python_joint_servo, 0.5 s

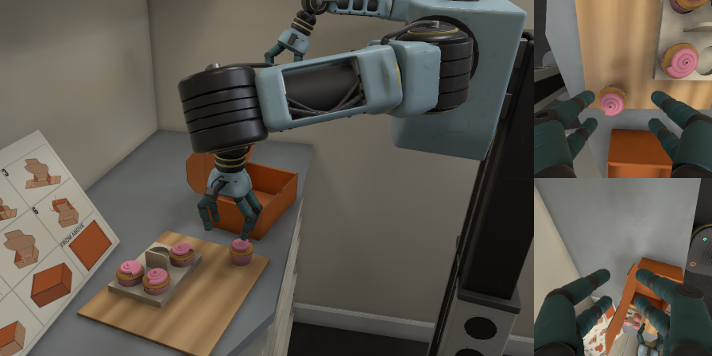R joints 114 86 -110 115 -84 66 24, 478 -333 1165, 36 26 -90, -93 -1 -38, 28, tips 19 -22 131, 19 22 131, -19 21 131, -19 -21 131. L joints 83 43 -110 111 -106 69 72, 404 144 964, 1 1 -100, 100 -1 1, 63, tips 19 39 131, 19 -40 131, -19 -40 131, -19 40 131. Torso joints 852. Base. Camera 71 848 1463, 30 -84 -45, -93 -35 3
right.servo_j([1.987, 1.509, -1.926, 2.004, -1.461, 1.157, 0.420])
right.gripper.move(0.028)
right.move_thumb(0.019, -0.022, 0.131)
right.move_index(0.019, 0.022, 0.131)
right.move_middle(-0.019, 0.021, 0.131)
right.move_ring(-0.019, -0.021, 0.131)
left.servo_j([1.443, 0.745, -1.923, 1.936, -1.843, 1.201, 1.257])
left.gripper.move(0.063)
left.move_thumb(0.019, 0.039, 0.131)
left.move_index(0.019, -0.040, 0.131)
left.move_middle(-0.019, -0.040, 0.131)
left.move_ring(-0.019, 0.040, 0.131)
torso.move(0.852)
base.move(0.000, 0.000, 0.000)

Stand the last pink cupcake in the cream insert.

right.servo_j([1.987, 1.510, -1.926, 2.005, -1.462, 1.155, 0.420])
right.move_middle(-0.019, 0.022, 0.131)
right.move_ring(-0.019, -0.022, 0.131)
left.servo_j([1.432, 0.736, -1.927, 1.997, -1.871, 1.213, 1.330])
left.move_thumb(0.019, 0.040, 0.131)
